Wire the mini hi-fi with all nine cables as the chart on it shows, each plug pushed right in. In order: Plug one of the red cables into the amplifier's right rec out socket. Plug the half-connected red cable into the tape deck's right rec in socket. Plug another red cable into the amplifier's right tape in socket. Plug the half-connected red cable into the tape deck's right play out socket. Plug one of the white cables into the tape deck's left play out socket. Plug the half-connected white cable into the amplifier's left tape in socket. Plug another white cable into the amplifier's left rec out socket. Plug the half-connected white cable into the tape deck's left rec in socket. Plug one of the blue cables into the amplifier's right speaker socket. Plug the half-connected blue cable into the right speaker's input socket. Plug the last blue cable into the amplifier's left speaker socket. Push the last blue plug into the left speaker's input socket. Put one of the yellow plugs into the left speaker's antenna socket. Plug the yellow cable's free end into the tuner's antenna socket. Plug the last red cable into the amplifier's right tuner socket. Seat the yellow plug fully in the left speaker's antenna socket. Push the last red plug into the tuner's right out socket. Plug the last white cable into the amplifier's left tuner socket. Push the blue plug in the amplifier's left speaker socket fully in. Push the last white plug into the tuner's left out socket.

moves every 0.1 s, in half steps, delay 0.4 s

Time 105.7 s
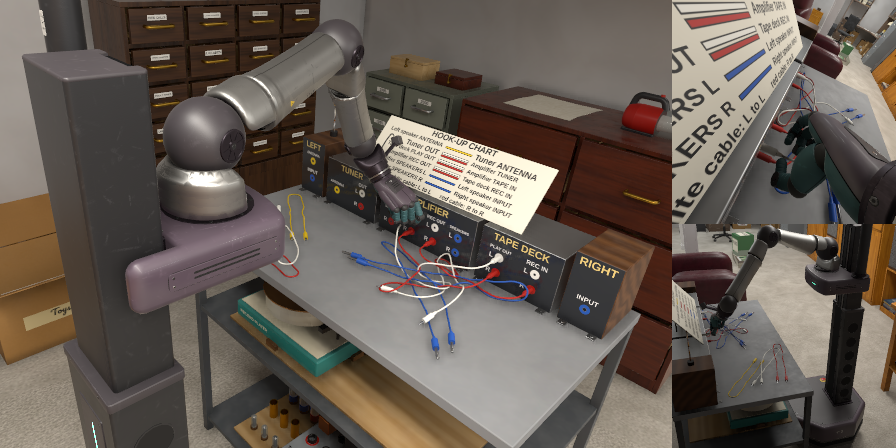C528 R559654562520596520570500428012t517528606i517566608m506543574r490541565l479539559e508541512

R478500419508444488500
R481506421507444493500
R482508426505444494500e540486466
R484512427507442496500e593494436
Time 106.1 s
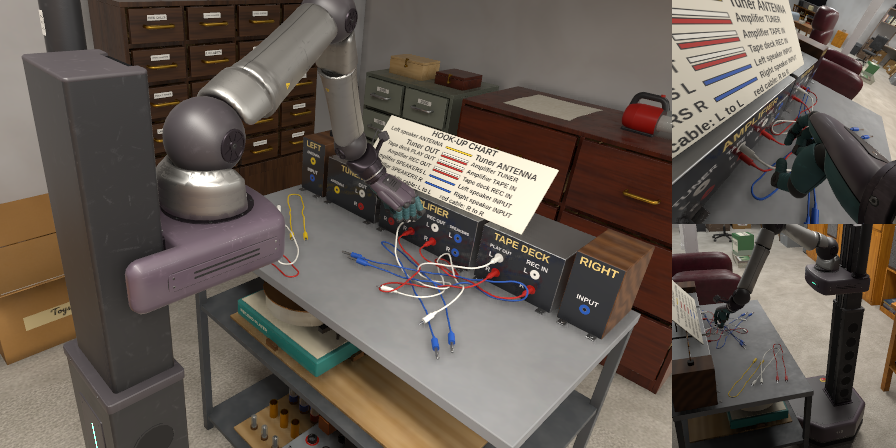C528 R556647553522593528585495448012t517528606i517566608m506543574r490540566l479539559e502526509

R485512428507436496500e634502401
R486510427508428497500e642508381
R491510428507420498500
R493510428504416501500
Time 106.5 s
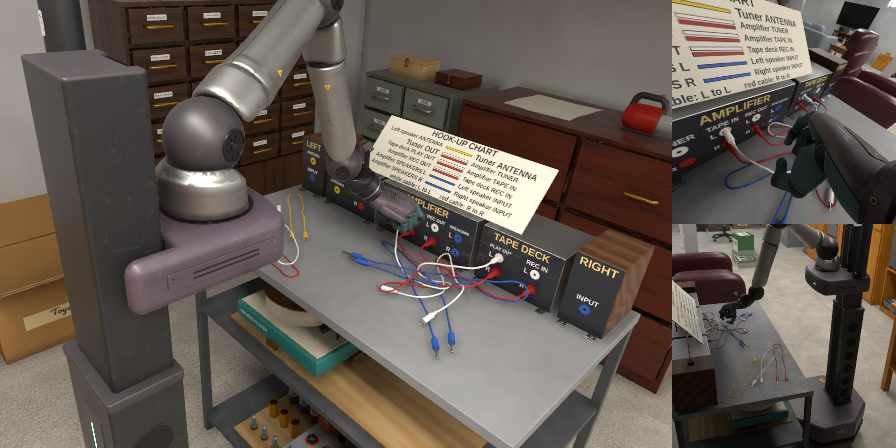C528 R553647541518591537597491476012t517528606i517566608m506543574r490540566l479539559e498520508

R499510431497414503500
R506510432490414502500
R514512436484414499500
R519512439480416495500e541502407
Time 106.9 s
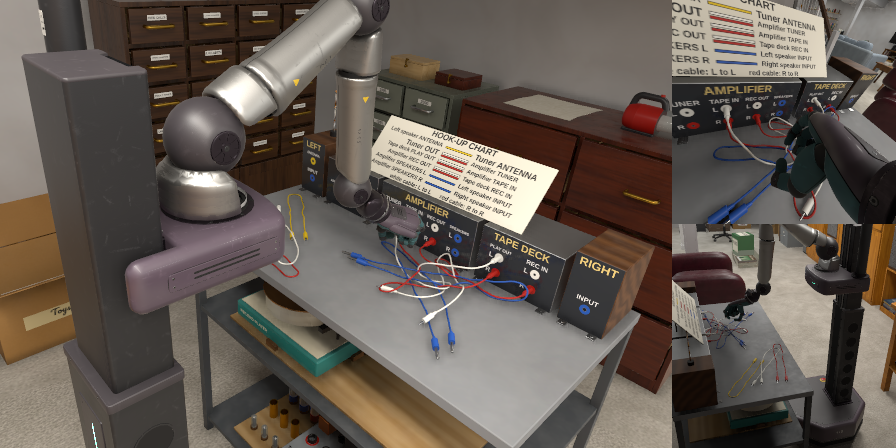C528 R551650529505590543599489512012t517528606i517566608m506543574r490540566l479539559e518521492

R521516443480420492500e530506430
R522518447478426491500
R518520454481436491500
R513520463486448492500
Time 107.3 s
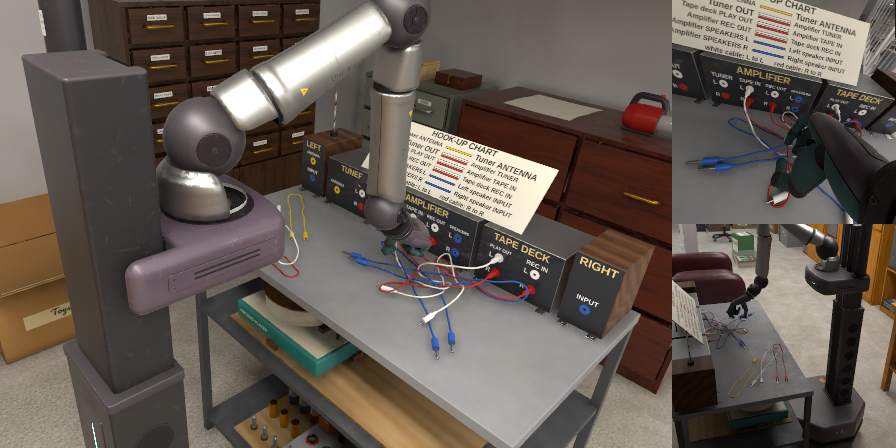C528 R551652519484591538583492555012t517528606i517566608m506543574r490540566l479539559e531521473

R509520473490464493500
R504518484493476496500
R501512493
hold
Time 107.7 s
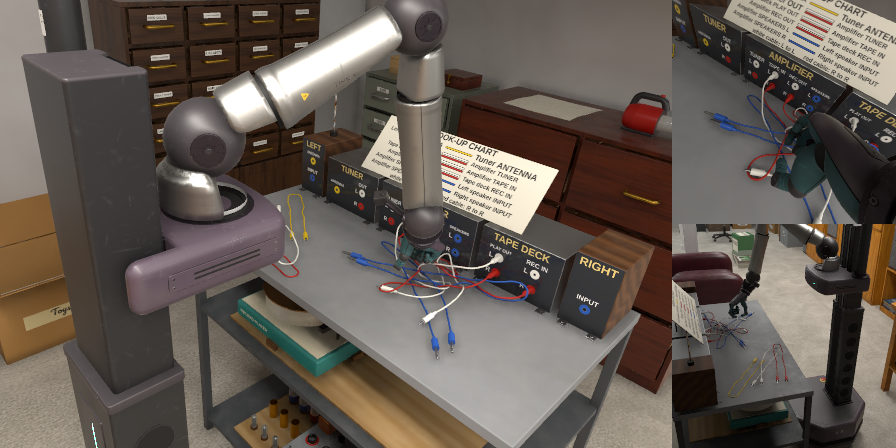C528 R553654511476595521558496582012t517528606i517566608m506543574r490540566l479539559e535522464

R500502497
R499500499
hold
hold
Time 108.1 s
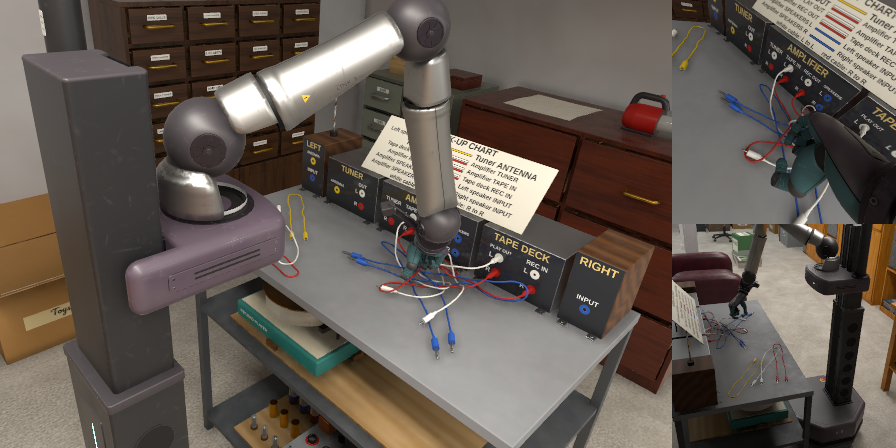C528 R555658507476597510539500592012t517528606i517566608m506543574r490540566l479539559e536525465

hold
hold
R497498500
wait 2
R492500503500492500500t500499500i500501500
R486500506500484500500
R475502512500472500500
R467506515500460500500
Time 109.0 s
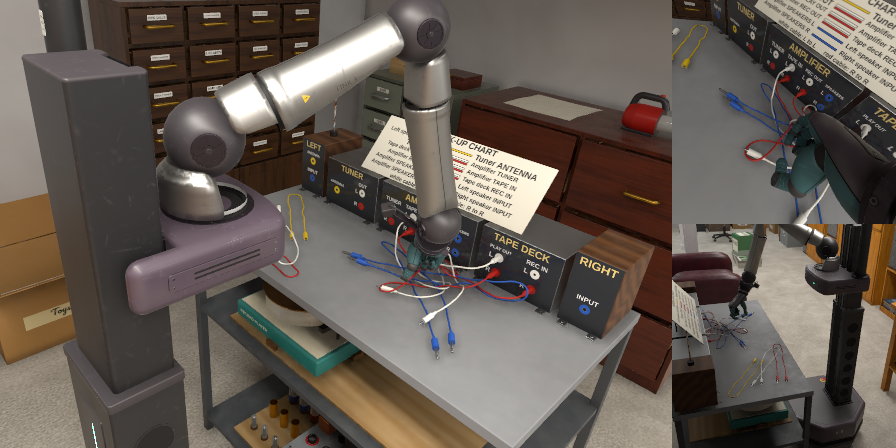C528 R555658507476597510539500592012t517528606i517566608m506543574r490540566l479539559e536525465

R458518518500452500500
R457534520500450500500
R467554515500460500500
R480566509
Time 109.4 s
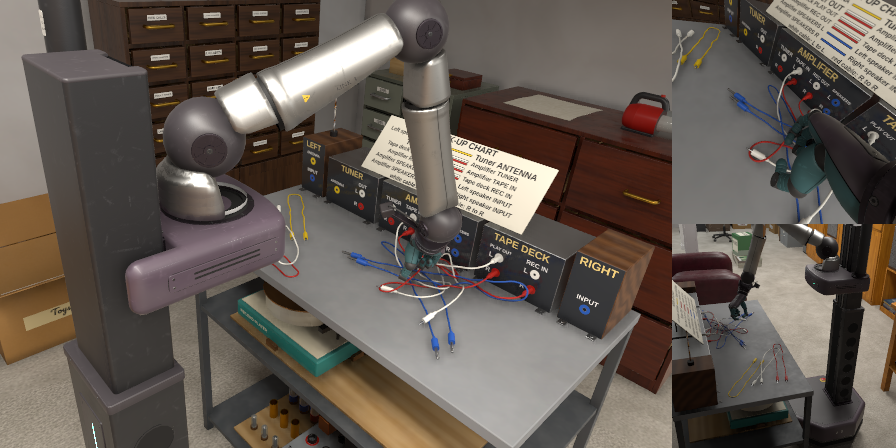C528 R553658508475597508530500595013t517527606i517567608m506543574r490540566l479539559e536525466

R490566502e524564503
R496558499e521556498
R499542499
R499526499
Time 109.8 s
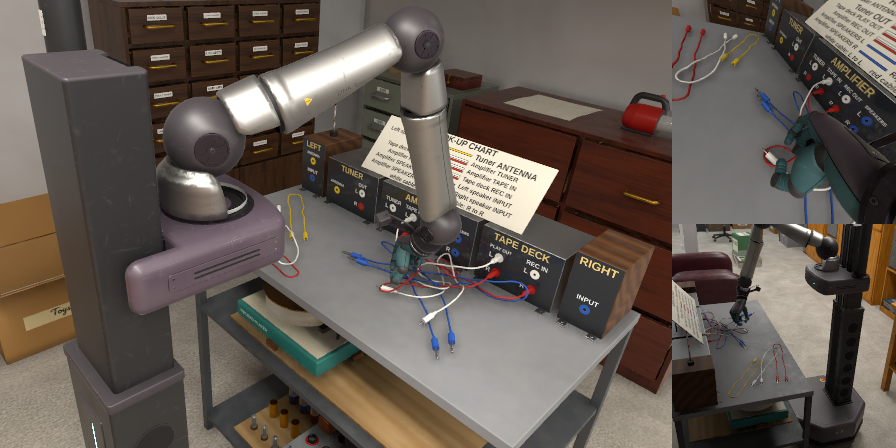C528 R547664511474597501505500600013t517527606i517567608m506543574r490540566l479539559e536530472

R499514499
R499506499
hold
hold
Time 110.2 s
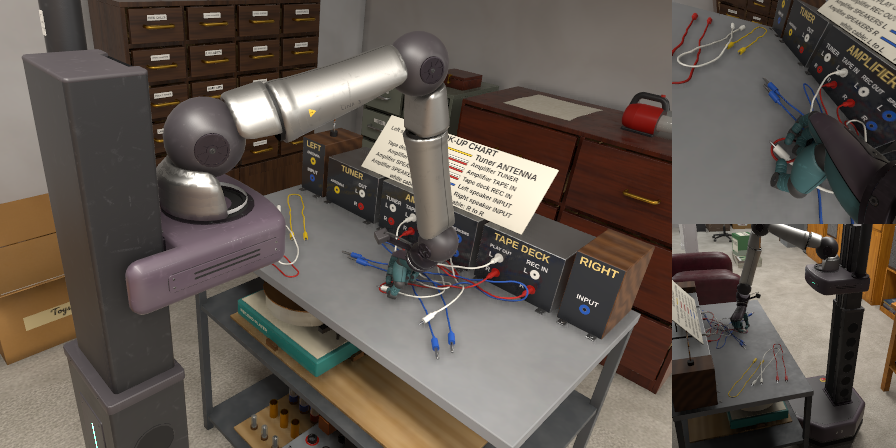C528 R546673511474597501503500600013t517527606i517567608m506543574r490540566l479539559e539539473

hold
Rt499499502
hold
Rt499500502
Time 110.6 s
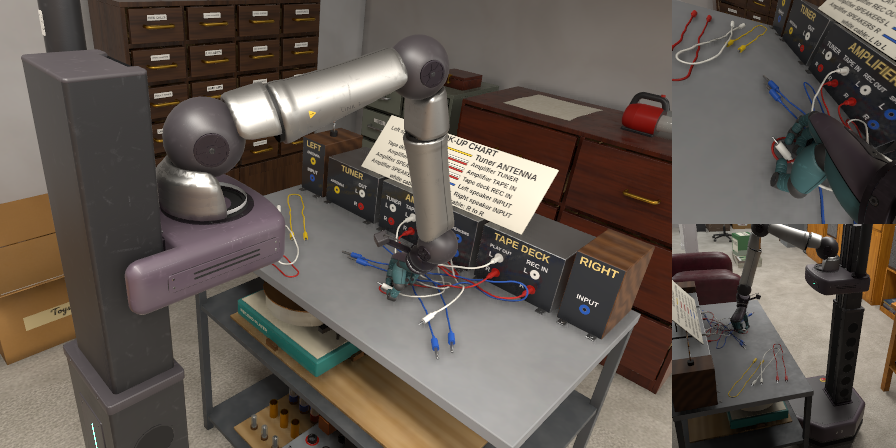C528 R546674511474597501503500600013t518527605i518567607m506543574r490540566l479539559e540541473

R499504499t500504501i500495500
R499508499
Rt500499500
Ri500495500
Rt499498501
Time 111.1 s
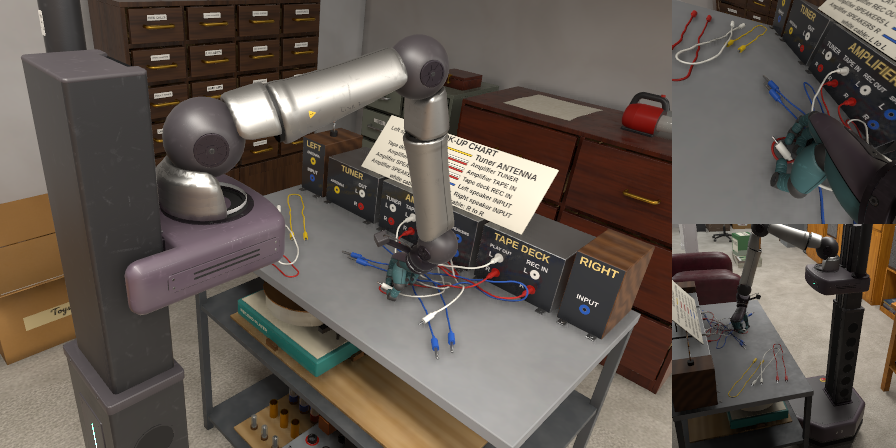C528 R546674511474597501503500600013t518527606i518567607m506543574r490540566l479539559e540540473

Ri501495500
Ri501495500
R497506497500500500500t499499501i501495500
Ri500499500
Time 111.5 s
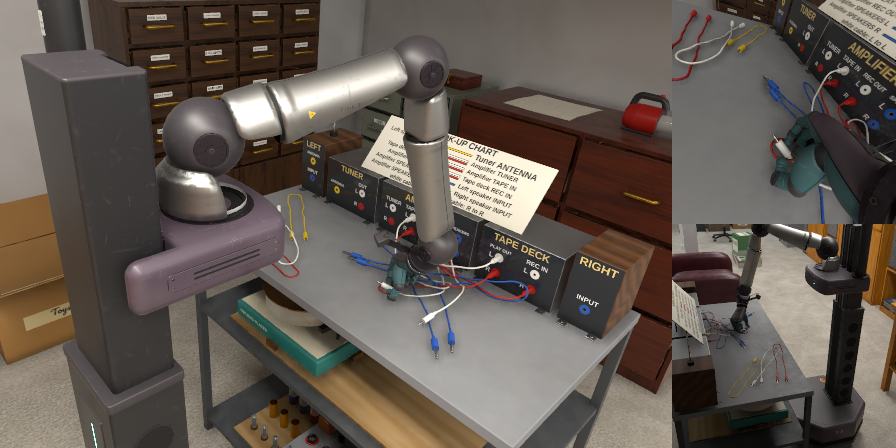C528 R546674511474597501503500600010t518528605i518562608m506543574r490540566l479539559e540541473

Rt500507499i501494497m500500498r500501499l500500499
Rt500513496i502489493m500500497r500500497l500500497
Rt501517494i503485491m500500497l501500497
R497502497t501515495i502487493m500500497r500500497
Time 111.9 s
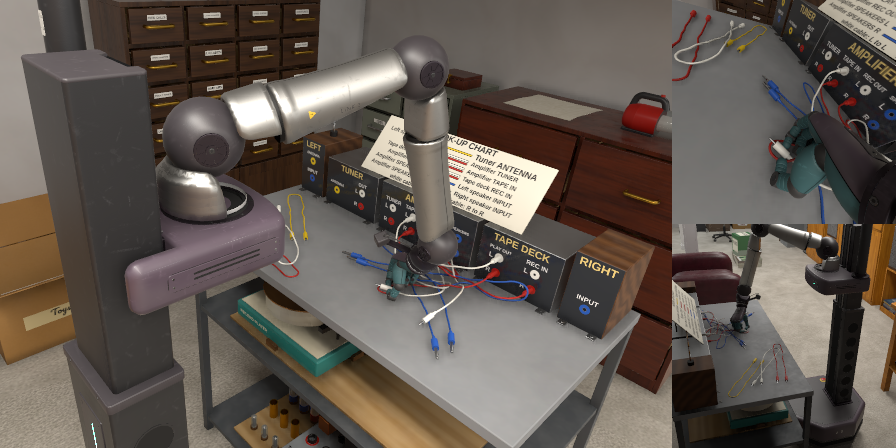C528 R546674511474597501503500600008t518528605i519558608m506543574r490540566l479539559e540541473

R499496499t501514495m500500497r500500497l501501498
R497490500500500506500t501514494i503486492m500500497r500500497l501501498
R492484503502500513500t501515493i502484491m500500497r500500497l500500498
R482478508501500523500i503484490m500500497r500500497l500500498
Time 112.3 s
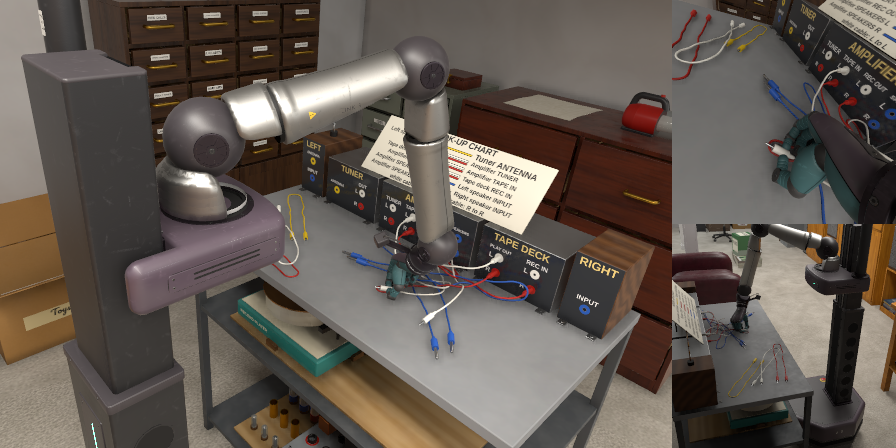C528 R546674511474597501503500600001t518533604i519554605m506543571r490540563l479539557e540541473

R468472511501500528500t502516492i504483490m500500497l500500498
R454472517501500531500
R440474523501500531500t502516491i504483489m500501498r499501499l500501499
R446474523499500524500
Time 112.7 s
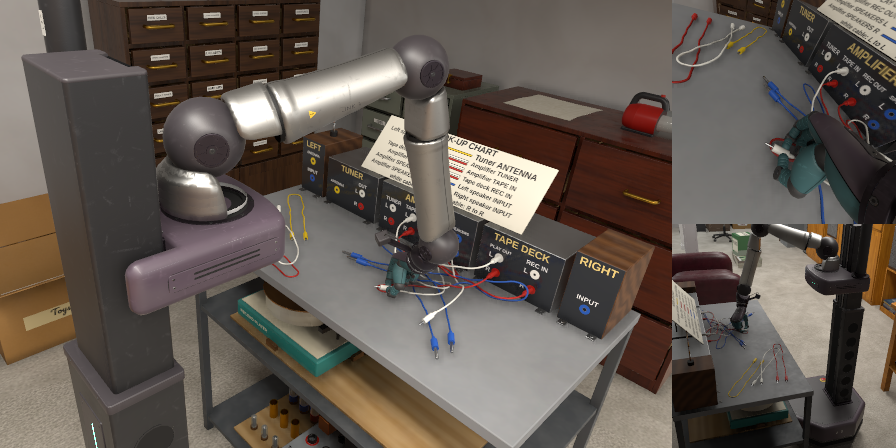C528 R546673511472596501503500600000t518535605i519555608m506543568r491540560l479540554e540541474

R462470514
R480468506m500501499r500501499l500501499
R493466502
R497472500501500501500
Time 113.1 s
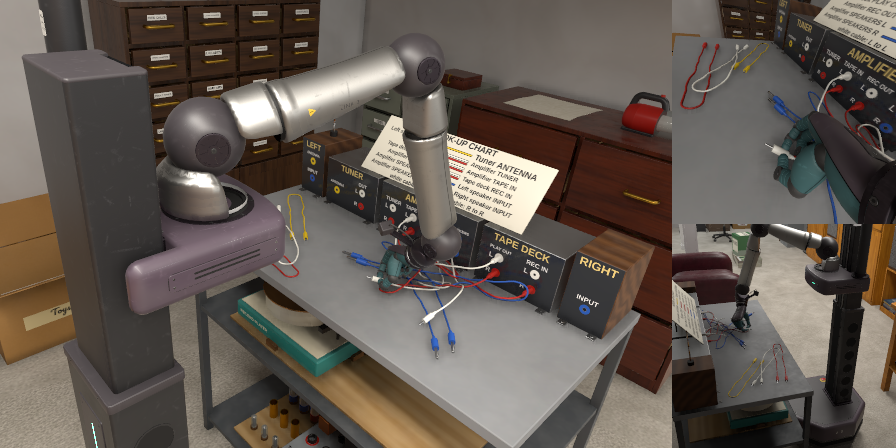C528 R539669514457590502503499600000t517535606i519554608m506544564r490540558l479540552e538540476

Rr500502499
R499490499
hold
hold
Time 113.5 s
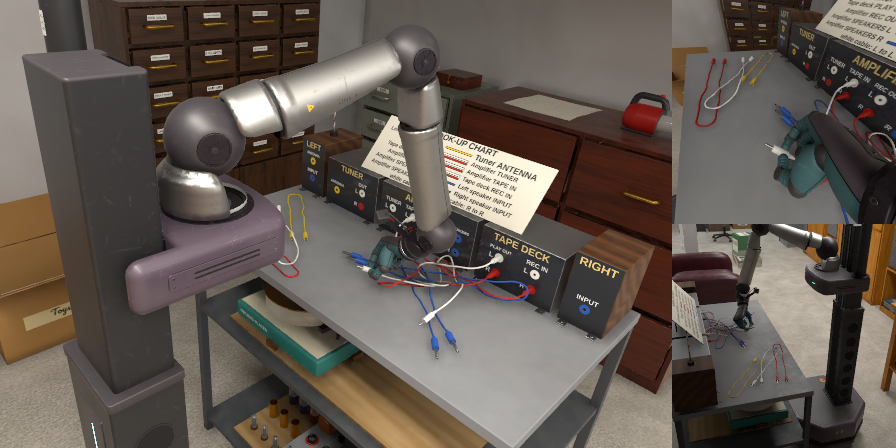C528 R535664516452588501503500600000t517535606i519554608m506545563r490541557l478541551e536537478

hold
R499492499500502500500
R499484499500506500500e500486489
R497472494500516497500
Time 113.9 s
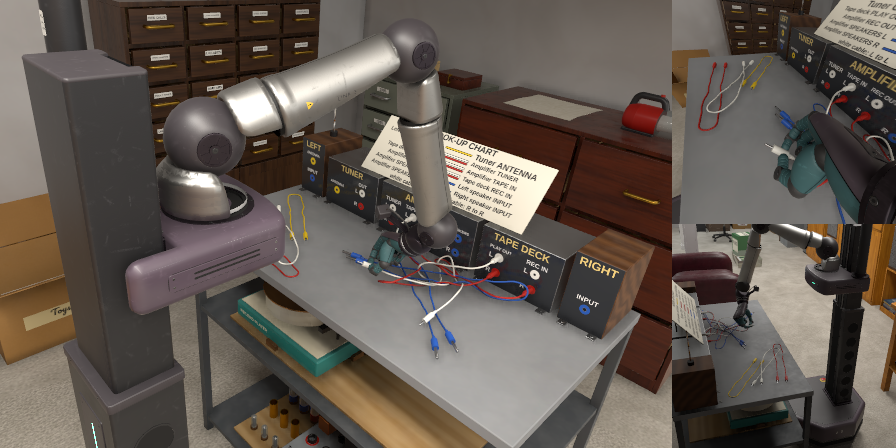C528 R534662516452587502503500600000t517535606i519554608m506545563r490543556l478541551e536535478

R494466492500530497500
R491464489500548494500
R488468486500562494500
R485472483498572493500
R482478481496578493500
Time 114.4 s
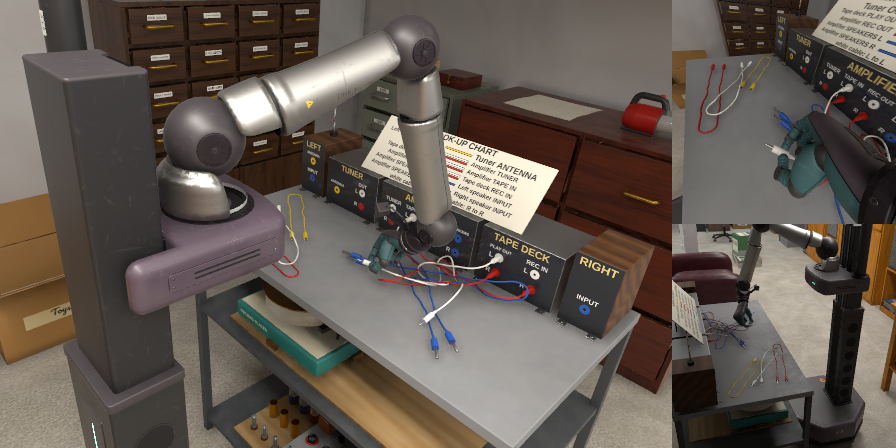C528 R535660516452588503506500600000t517535606i519554608m506545563r490543556l478541551e536533476

R484484482494580495500e484466491
R485488483491582495500
R493490490491582495500
R501490496491582495500
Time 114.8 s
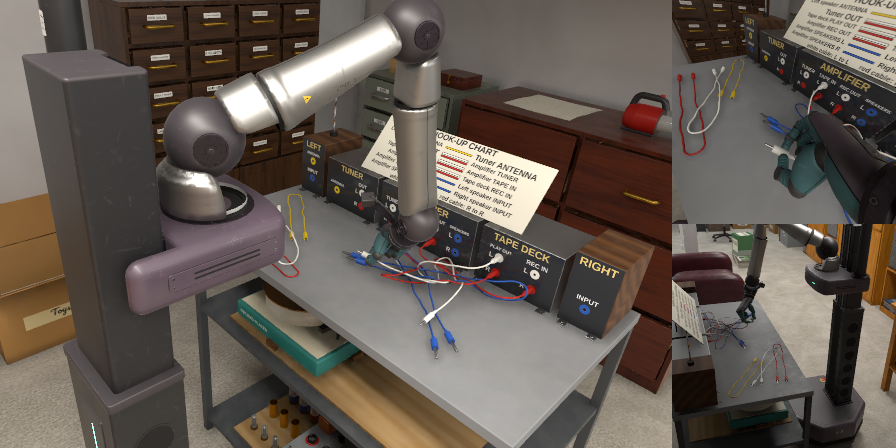C528 R534655515458589517535499594000t517535606i519554608m506545563r490543556l478541551e535525468

R513490504491584495500
R519490512491584495500
R528492523491584495500
R535490533491582495500
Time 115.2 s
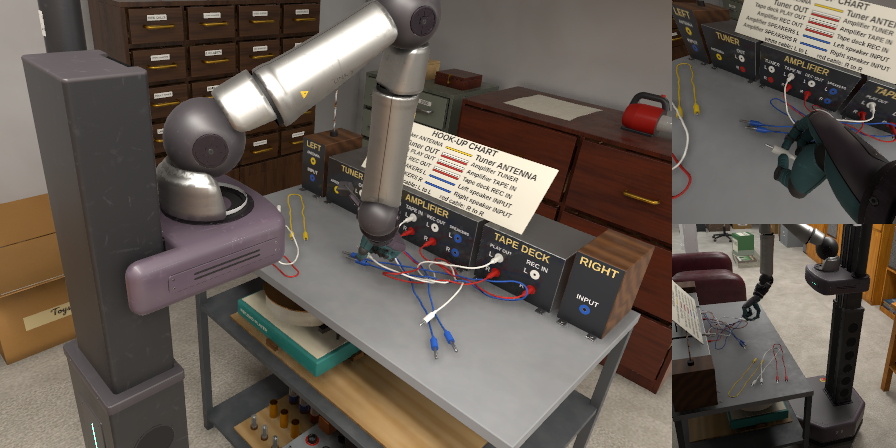C528 R532653514470591530572500570000t517535606i519554608m506545563r490543556l478541551e532520469

R542490543490582496500
R548490551491582497500
R550492555493576499500e380498601
R551490559494570500500e388508590
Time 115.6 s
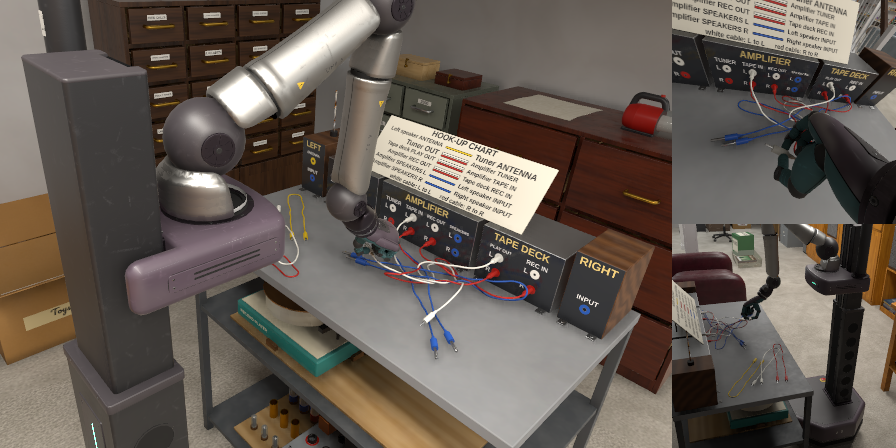C528 R535651515487593535595501532000t517535606i519554608m506545563r490543556l478541551e523517483

R553490566497566500500e427516563
R556494572497564500500e483526533
R560500573496564502500e525540515
R564510572496564504500
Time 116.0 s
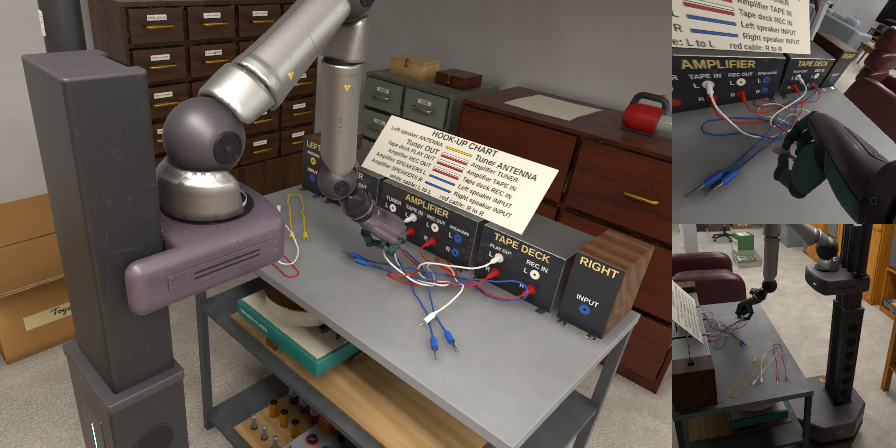C528 R543651521504595532599500488000t517535606i519554608m506545563r490543556l478541551e508516498

R567518571495562506500
R563526565496550507500
R555530555497536506500
R541526538499522504500
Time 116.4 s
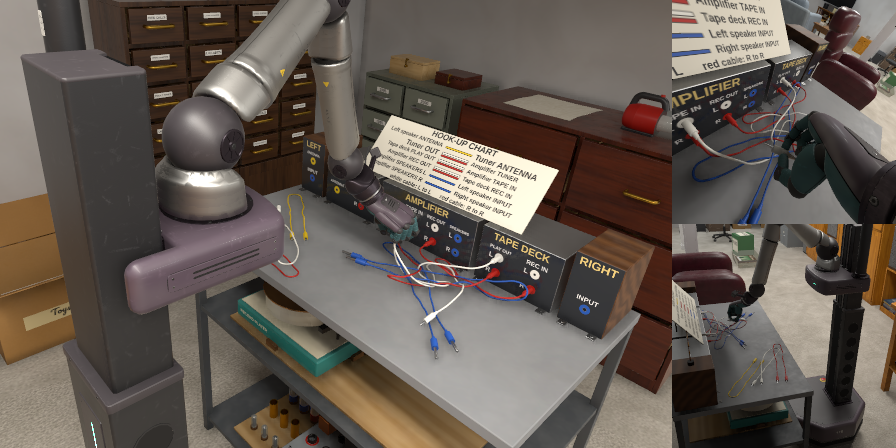C528 R552650532515595527589499455000t517535606i519554608m506545563r490543556l478541551e501519505

R528520526
R516510512
R509504505
hold
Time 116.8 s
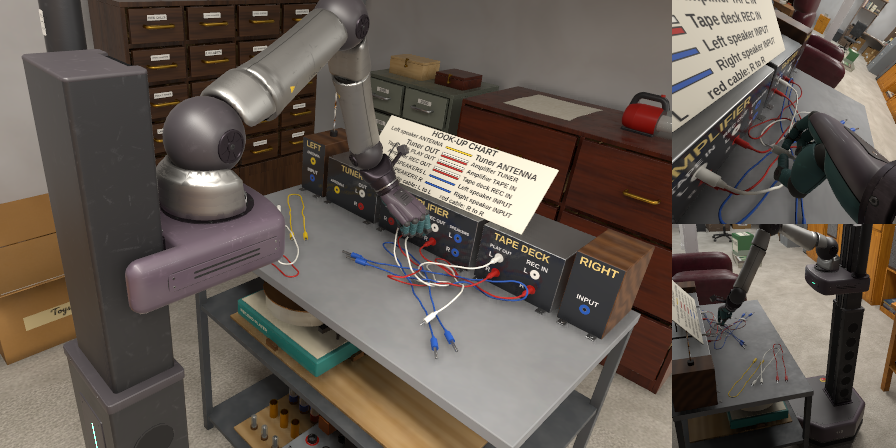C528 R563653543518596519572500431000t517535606i519554608m506545563r490543556l478541551e510531507

hold
hold
R500498497
hold
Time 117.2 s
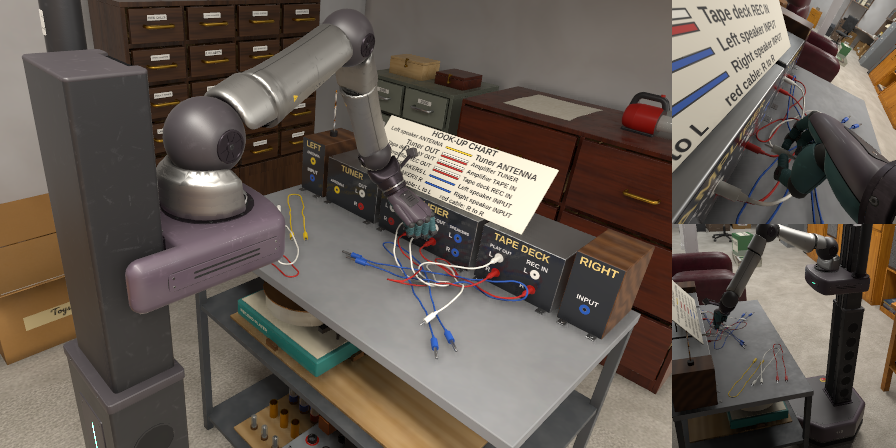C528 R567656546519597518569500427000t517535606i519554608m506545563r490543556l478541551e512537508

R501498496
hold
R501498496
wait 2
R509498503497502503500
R514500508495506506500
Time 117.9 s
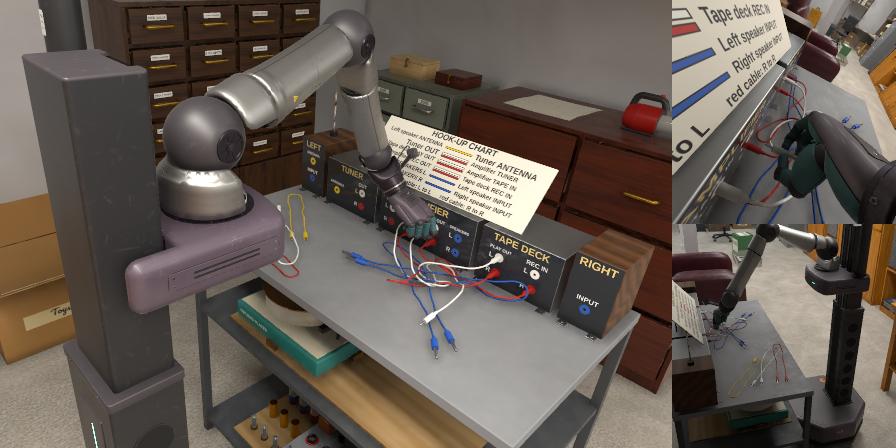C528 R567656547519597518569500428000t517535606i519554608m506545563r490543556l478541551e512537508

R520500514493508507500
R522500515493508507500
R520500514495506506500
R519498512
R516498512
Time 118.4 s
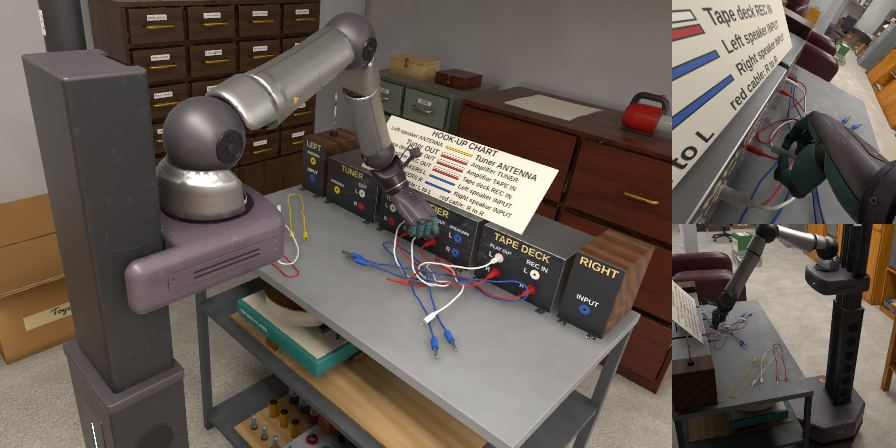C528 R568656547518597517568500427000t517535606i519554608m506545563r490543556l478541551e513538507

R516498512
R512498508
R507498504
hold
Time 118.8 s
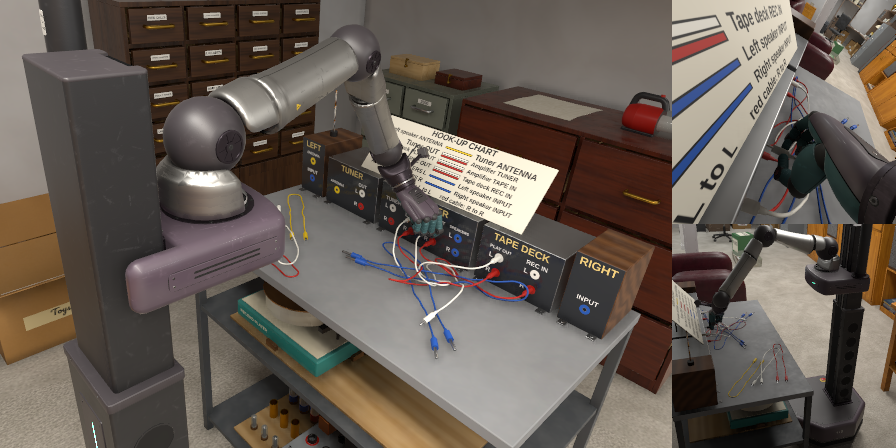C528 R571657550515598513565500424000t517535606i519554608m506545563r490543556l478541551e515543507

hold
hold
hold
hold
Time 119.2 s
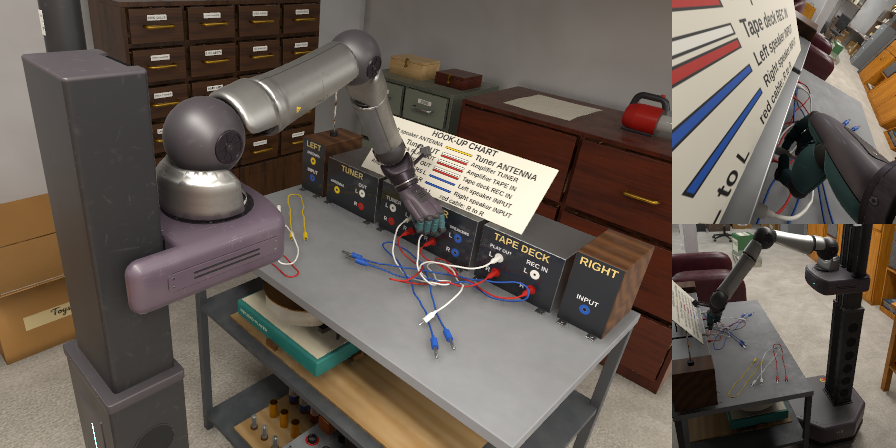C528 R573657551515598512565500424000t516535606i519554609m506545563r490543556l478541551e516545508

R507496507t504519489i504480486
R510494512t504521487i505479484
R513494515t505522486i505478483
R513494515
R515494517
R515494517
hold
